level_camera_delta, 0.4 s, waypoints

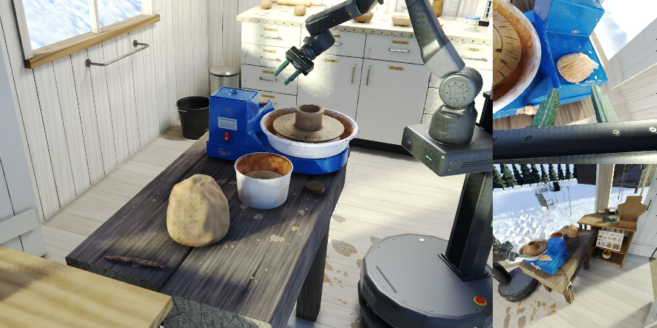R 143 575 1786, -71 56 -42, -70 -49 53, 44. Base. Camera 801, 1 47 88, 100 -1 0

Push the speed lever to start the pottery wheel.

R535529526483482462497 B500500500
